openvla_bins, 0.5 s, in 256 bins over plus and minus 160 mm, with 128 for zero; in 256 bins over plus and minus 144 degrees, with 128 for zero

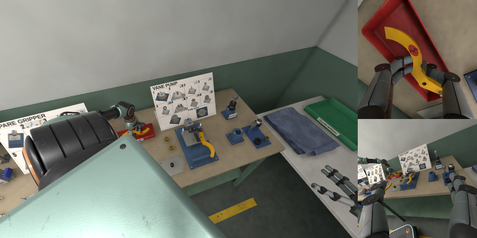R 516 213 541, -56 -53 64, 81 -18 57, 126, tips 0 -75 146, 12 74 147, -12 74 147. L -270 84 963, 1 58 82, -31 78 -55, 13, tips 0 14 144, 12 -15 146, -12 -16 146. Base. Head 46 51. Camera 1701, 0 -63 -77

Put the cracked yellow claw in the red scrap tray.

128 128 128 128 128 128 255 128 128 128 128 128 128 128 128 128 128 139 140 128 128 128 0 128 128 128 128 128 128 128 128 128 128 128 128 128 128
